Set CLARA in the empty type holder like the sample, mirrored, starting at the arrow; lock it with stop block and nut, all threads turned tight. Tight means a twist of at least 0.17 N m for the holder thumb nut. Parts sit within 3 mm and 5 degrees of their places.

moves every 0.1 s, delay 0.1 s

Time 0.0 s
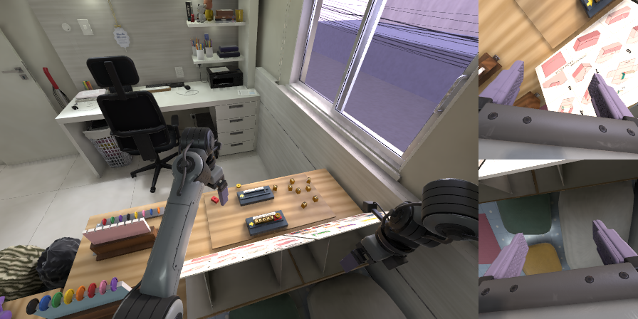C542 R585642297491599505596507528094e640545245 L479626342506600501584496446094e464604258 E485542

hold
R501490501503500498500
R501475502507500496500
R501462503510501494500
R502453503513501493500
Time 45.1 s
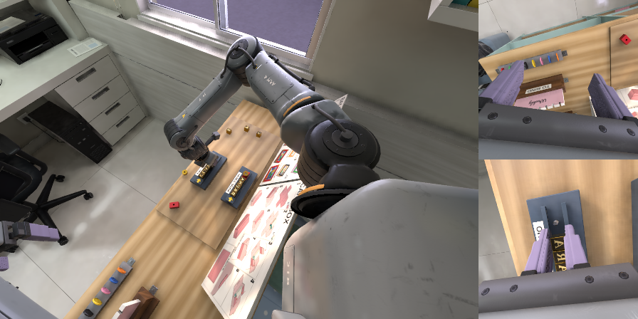C561 R471688353517594529586500449021e506578366 L383620258501600506583496556094e455598211 E419560

hold
R499501499499500500511
hold
R499501499500500501500
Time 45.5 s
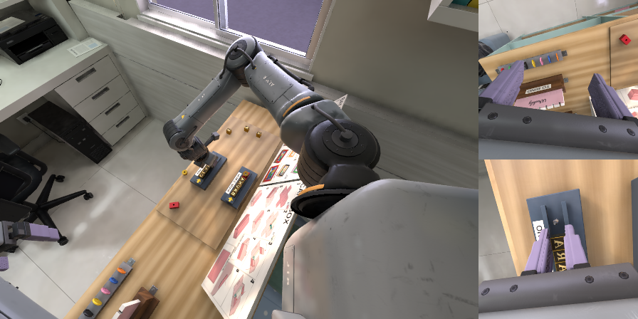C561 R471688353518594528586499449025e506578366 L383620258501600506583496556094e455598211 E419560

hold
hold
R500490500500499500500
R499477499500498500500
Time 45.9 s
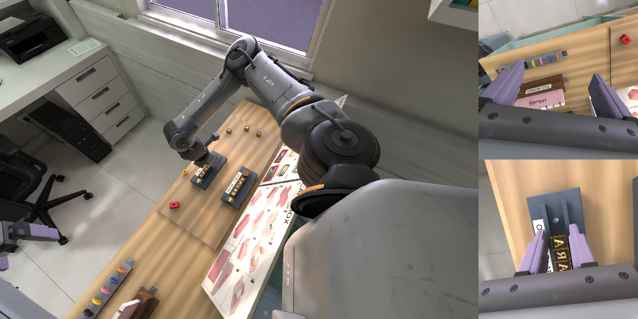C561 R471686352517594529586500449032e507578366 L383620258501600506583496556094e455598211 E419560

R490476490498486501500
R479484478495470501510e497489500
R473493469494460501500
R471498466493458501500
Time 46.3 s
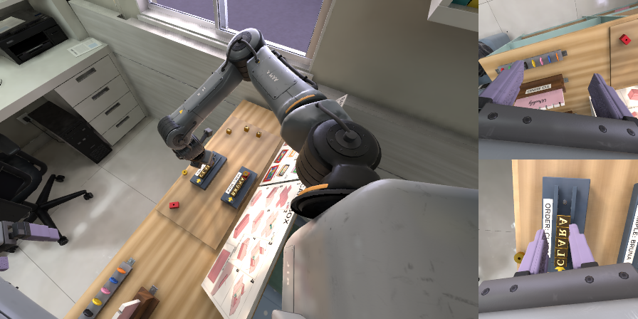C561 R463679344504596527599499486037e506574366 L383620258501600506583496556094e455598211 E419560

R472501465493457500500
R472501466493457499500
R473501466493457497500e484496493
R474500466494457496500
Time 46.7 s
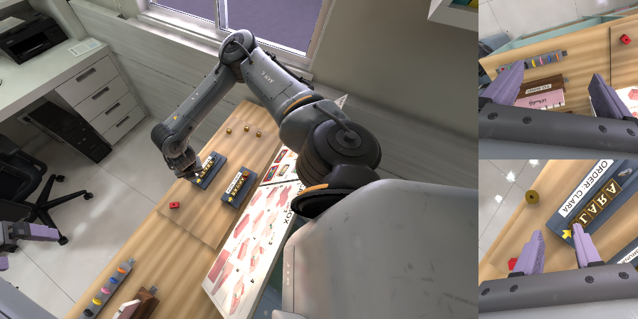C561 R451679329493599515587499549042e500573364 L383620258501600506583496556094e455598211 E419560

R474500465494457496500
R474501465495457495500
R475503467496456494500
R476505467497457494500e465498473
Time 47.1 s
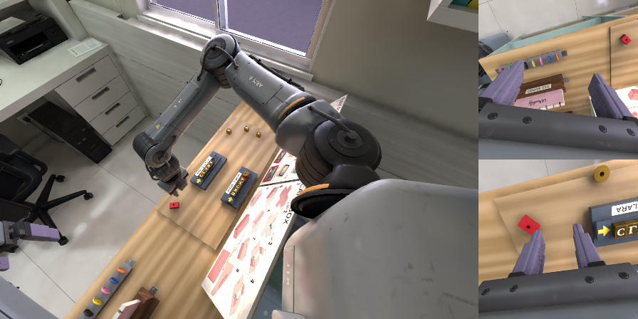C561 R441680315494600504546499589042e492573359 L383621258501600506583496556094e455598211 E419560

R482510475498467495500e469500474
R489516485499480497500
R496515494500491499500
R499506498500497500500
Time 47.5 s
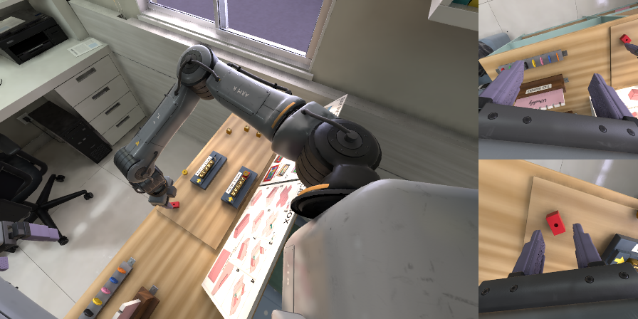C561 R434685306500600500505500600042e479574347 L384620258501600506583496556094e455598211 E419560

hold
hold
R501508499500492500500
R501516498500484500500
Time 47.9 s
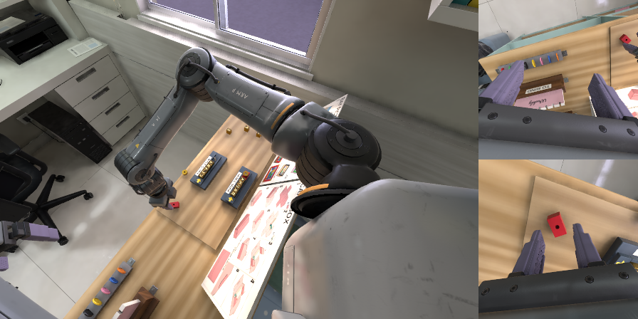C561 R434687306500600500499500600042e478575347 L383620258501600506583496556094e455598211 E419560

R501521499500487500500
R501521500500494500460
R500513500500499500460
R500504500500500500460
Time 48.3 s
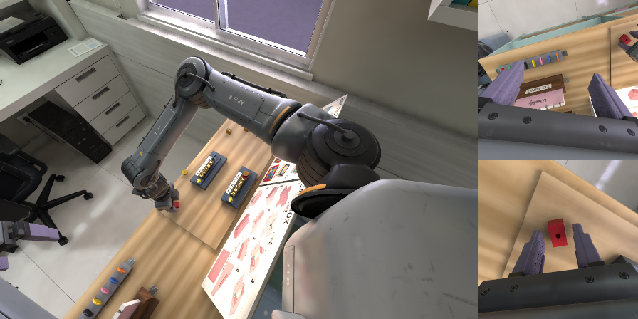C561 R434695305500600500487500599042e477579345 L383620258501600506583496556094e455598211 E419560

hold
R500499500500500500467
R500500500
hold
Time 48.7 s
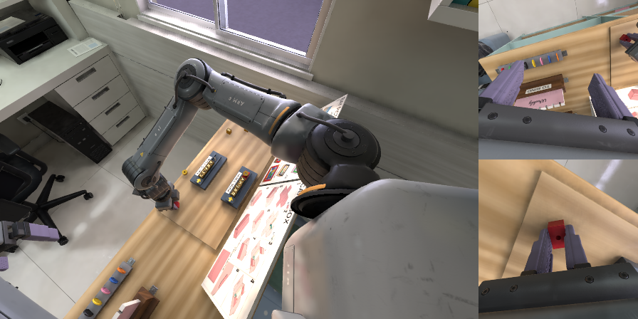C561 R434695305500600500487500599022e477579345 L383620258501600506583496556094e455598211 E419560

hold
R500485500
R501469502500499500500
R507462511500495500500
R517466522500489500500e523474523 Le501500500
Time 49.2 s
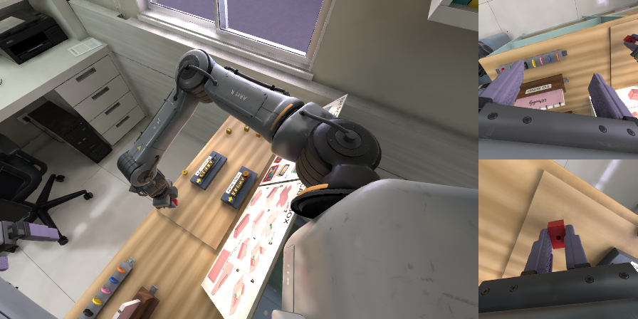C561 R435684307500600500484500599022e480573349 L383620258501600506583496556094e455598211 E419560

R527479535500483500500e534483529
R533493543500478500500e544497534
R537500547500476499500e549503533
R536500547500476500500e552505529
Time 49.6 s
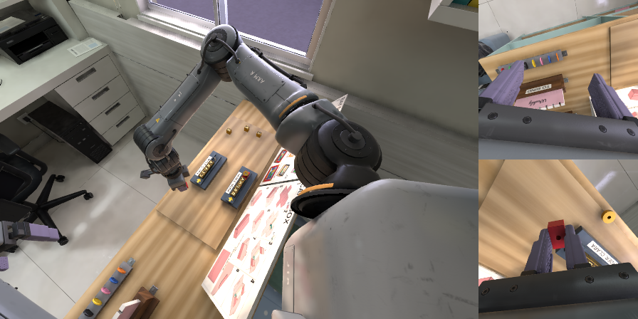C561 R447678322500600500459500591022e493569359 L383620258501600506583496556094e455598211 E419560

R535500547500476500500e553504523
R536500547501476500500e553503519 Le500499500
R535500546501476500500e554505514
R534501544500478500500
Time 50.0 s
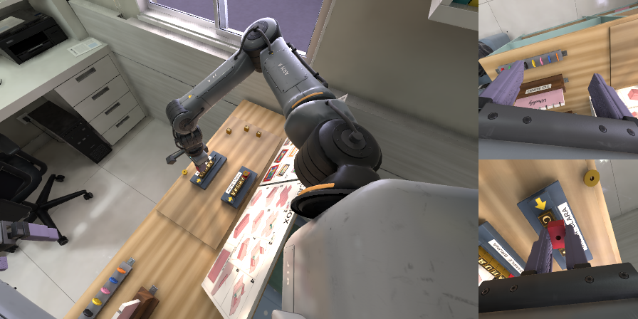C560 R464679348500600500426500567022e521572374 L382621261501600506583496556094e454599213 E419560

R527504535500482500500
R517506524500487500500
R508505511
hold
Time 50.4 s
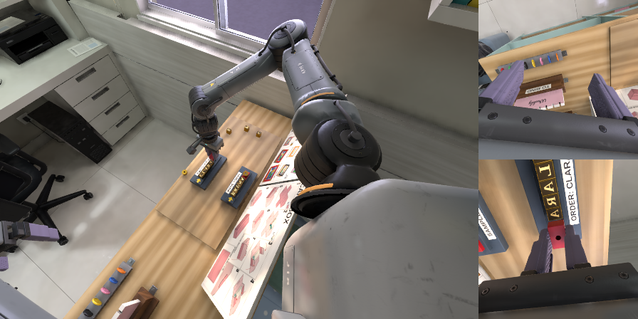C560 R472681359500600500414500552022e532573376 L382621261501600506583496556094e454599213 E419560

R500500500
hold
hold
R500504500
R500508500
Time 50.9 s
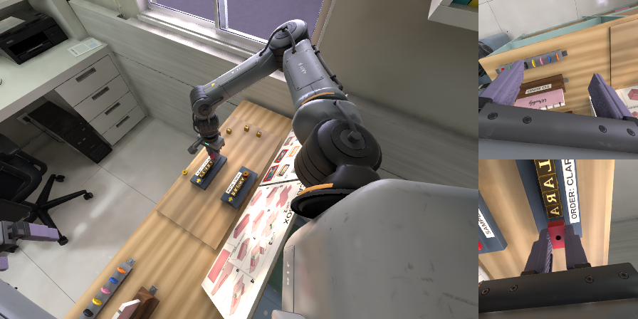C560 R472682359500600500414500552022e533573376 L382621261501600506583496556094e454599213 E419560

R500511500500499498500
R500510500499499498500
R499508500499500499500
R501506500
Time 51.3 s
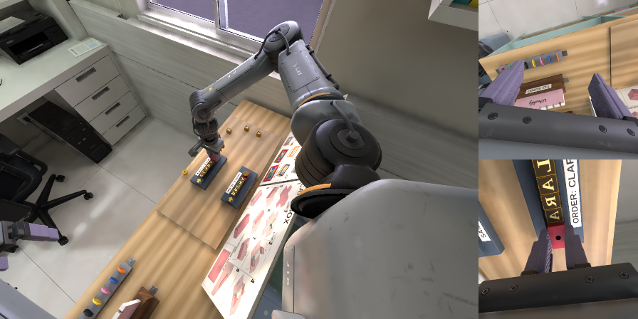C560 R472686359502600499414502551022e530574375 L382621261501600506583496556094e454599214 E419560

R500503500
R498501501
hold
R498501501
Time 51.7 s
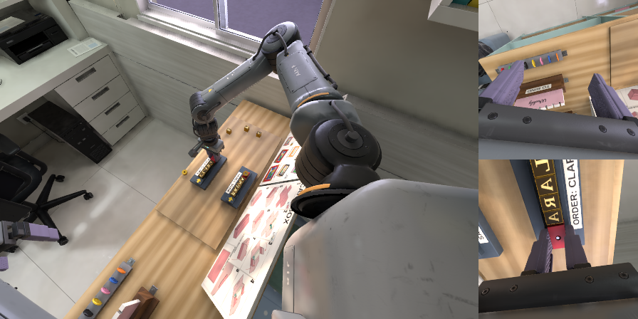C561 R473687357502600499414503551022e530573373 L383620258501600506583496556094e455598211 E419560

R498501501501500501500
R499502500501500502500
hold
hold
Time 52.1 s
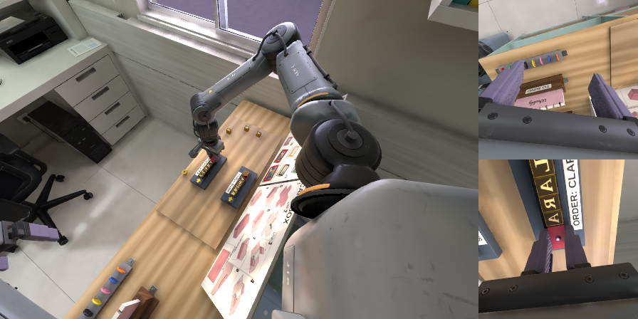C560 R472689359501600499414501551022e529575375 L383621261501600506583496556094e454599214 E419560

hold
R499502500
R500504500501500501500
R500504500
R500503500500500500510
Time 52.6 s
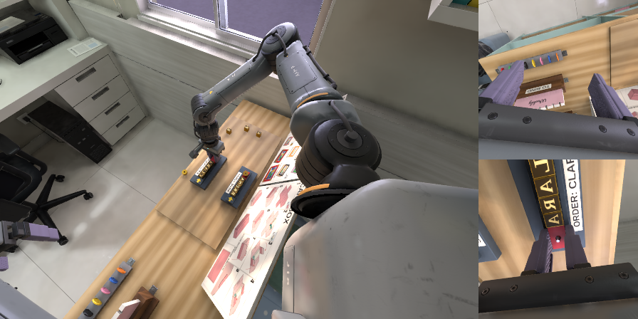C560 R472690359500600500414500551022e529575375 L382621261501600506583496556094e454599213 E419560

hold
hold
hold
hold
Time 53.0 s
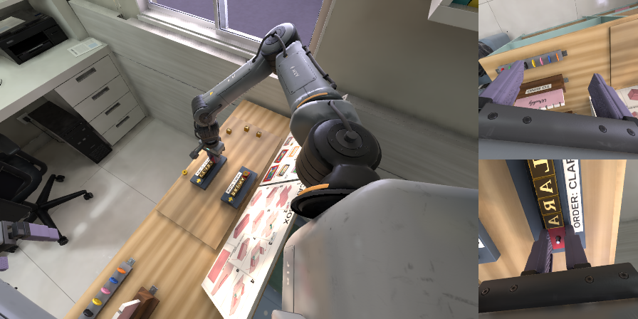C561 R473689357500600500414500551027e529574373 L383620258501600506583496556094e455598211 E419560

hold
R500498500
R500487500
R496476499
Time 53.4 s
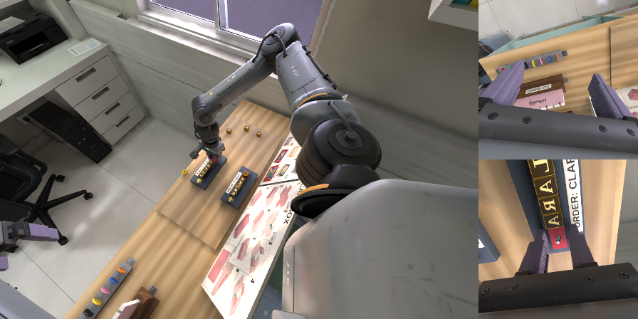C560 R472690359500600500414500551032e528575375 L382621261501600506583496556094e454599213 E419560

R481477493
R463484485500500500512
R452492480
R451499479
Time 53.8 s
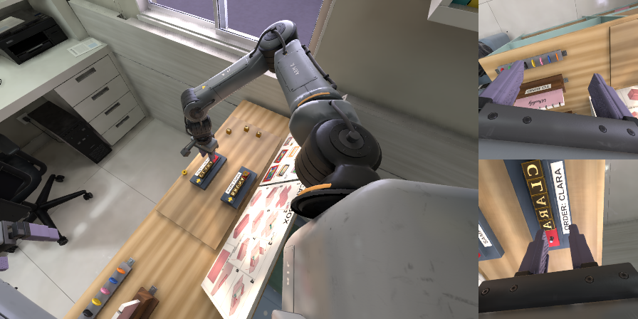C560 R461681355500600500414500551032e518573373 L382621260501600506583496556094e454599213 E419560

R452503479
R455506481
R468512487
R484517493
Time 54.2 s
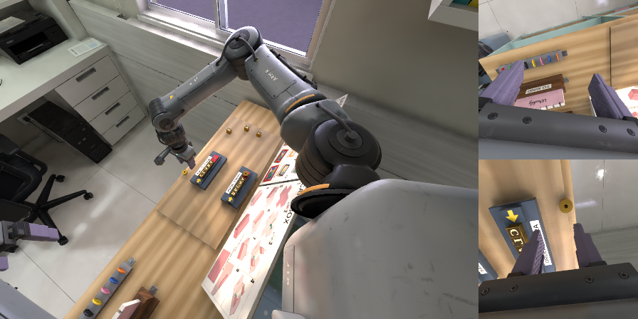C560 R443682347500600500414500551044e502574368 L382621261501600506583496556094e454599213 E419560

R496513498
hold
hold
hold
